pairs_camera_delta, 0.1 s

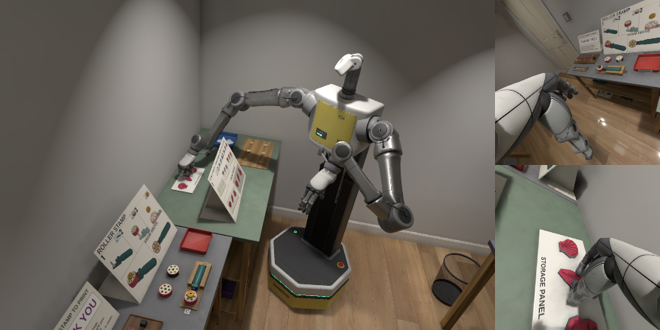R -364 74 2045, -8 82 57, -68 37 -63, 4, tips 17 36 122, 19 65 122, 7 47 80, -11 43 72. L 257 147 1360, -7 82 57, 72 -36 60, 104, tips 9 10 133, 25 -112 135, 6 -113 135, -11 -113 131. Base. Camera 1273, 8 -82 -57

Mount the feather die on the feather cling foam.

R: position x=+1 y=+2 z=+2 rotation rx=+0.2 ry=+0.0 rz=-0.1 grip=+9 thumb thumb_x=-1 thumb_y=-6 thumb_z=+1 index index_x=-2 index_y=+9 index_z=+2 middle middle_x=+0 middle_y=+0 middle_z=+0 ring ring_x=+0 ring_y=+0 ring_z=+0 | L: position x=-1 y=+0 z=+0 | base forward=+0 left=+0 turn_left=+0.0
